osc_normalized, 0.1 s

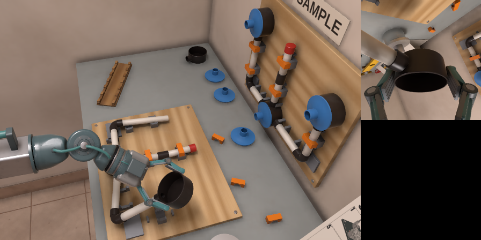R 786 -67 1011, 77 -41 -49, 61 71 37, 78. Base. Camera 682 -455 1662, 20 66 -72, 96 -28 1

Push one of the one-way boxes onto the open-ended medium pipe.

[0.039, -0.006, -0.078, 0.022, 0.127, 0.004, -0.41, 0.000, 0.000, 0.000]
